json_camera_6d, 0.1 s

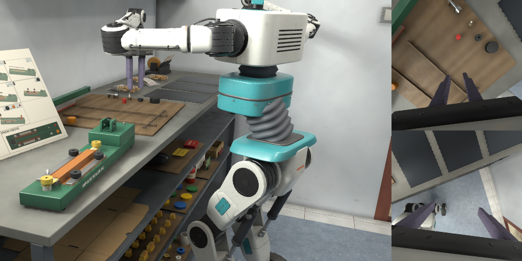R 223 -348 1896, -5 95 31, 72 -17 67, 128. L -236 -176 1566, -5 95 30, 76 -16 63, 37. Base. Camera 428, 5 -95 -30
{"right": {"position": [0.223, -0.348, 1.896], "rotation": [-0.688, -0.256, 0.679, 0.724, -0.174, 0.667], "gripper": 0.128}, "left": {"position": [-0.236, -0.176, 1.566], "rotation": [-0.650, -0.257, 0.715, 0.758, -0.157, 0.633], "gripper": 0.037}, "base": [0.000, 0.000, 0.000]}

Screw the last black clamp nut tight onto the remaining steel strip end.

{"right": {"position": [0.223, -0.349, 1.896], "rotation": [-0.688, -0.257, 0.679, 0.724, -0.173, 0.668], "gripper": 0.128}, "left": {"position": [-0.237, -0.182, 1.620], "rotation": [-0.764, -0.238, 0.599, 0.642, -0.200, 0.740], "gripper": 0.037}, "base": [0.000, 0.000, 0.000]}
